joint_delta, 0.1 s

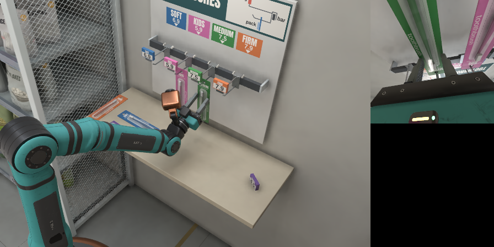R joints -7 -3 129 -10 -59 9, 741 122 237, 88 26 39, -29 96 0, 42. Camera -11 -777 1111, 46 60 -65, 82 -58 4

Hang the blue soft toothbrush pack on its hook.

R505476526498492506500
